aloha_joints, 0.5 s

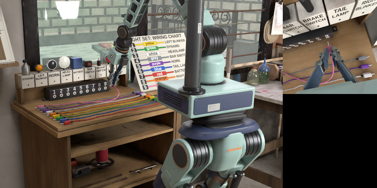R joints -12 36 1 112 -13 8 17, 591 129 79, 42 8 -90, 17 -99 -1, 12. Torso joints 361. Camera -1146 883 530, 85 -45 -26, -46 -89 1
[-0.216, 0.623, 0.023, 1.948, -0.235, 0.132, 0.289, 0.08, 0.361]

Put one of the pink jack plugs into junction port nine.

[-0.234, 0.678, 0.002, 1.928, -0.236, 0.094, 0.298, 0.00, 0.361]
